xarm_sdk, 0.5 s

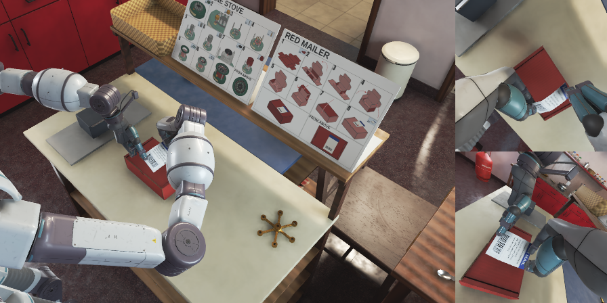R 670 -34 155, 1 2 -100, 10 99 2, 7, tips 21 38 153, 24 78 155, 9 54 93. L 569 8 143, -3 -85 -52, -2 -52 85, 0, tips 21 -49 153, 26 -64 155, 9 -56 78. Base. Camera 85 -883 1302, 47 45 -76, 69 -73 0
right.set_servo_cartesian([669.9, -34.4, 155.2, 178.7, 0.2, 174.2])
right.set_gripper_position(51)
right.move_thumb(21.2, 38.3, 153.1)
right.move_index(23.6, 77.8, 154.7)
right.move_middle(8.7, 53.9, 93.4)
left.set_servo_cartesian([569.3, 8.4, 143.0, 121.5, 0.0, -2.1])
left.set_gripper_position(0)
left.move_thumb(21.4, -48.7, 152.7)
left.move_index(25.6, -63.6, 154.8)
left.move_middle(8.9, -56.2, 78.3)
base.move(0.0, 0.0, 0.0)

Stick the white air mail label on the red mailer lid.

right.set_servo_cartesian([670.0, -33.0, 155.2, 178.7, 0.3, 174.3])
right.set_gripper_position(53)
right.move_thumb(21.3, 37.9, 153.2)
right.move_index(23.6, 78.1, 154.8)
left.set_servo_cartesian([569.8, 6.3, 143.2, 121.9, 0.2, 0.3])
left.move_thumb(24.1, -59.9, 148.9)
left.move_index(27.2, -52.5, 150.8)
left.move_middle(8.9, -56.2, 78.2)
base.move(-0.1, -0.1, 0.0)
